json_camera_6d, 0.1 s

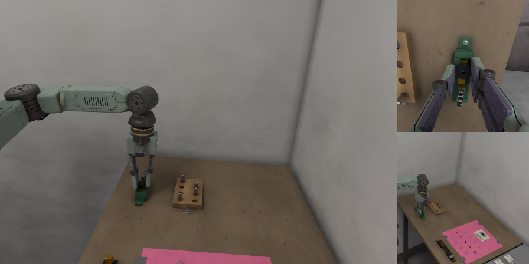R -167 142 977, -7 93 36, -100 -4 -9, 23. Base. Camera 1355, 7 -93 -36
{"arm": {"position": [-0.167, 0.142, 0.977], "rotation": [0.067, 0.363, -0.930, -0.995, -0.041, -0.087], "gripper": 0.023}, "base": [0.000, 0.000, 0.000]}

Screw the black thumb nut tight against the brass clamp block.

{"arm": {"position": [-0.167, 0.142, 0.978], "rotation": [-0.352, 0.317, -0.881, -0.933, -0.188, 0.306], "gripper": 0.039}, "base": [0.000, 0.000, 0.000]}
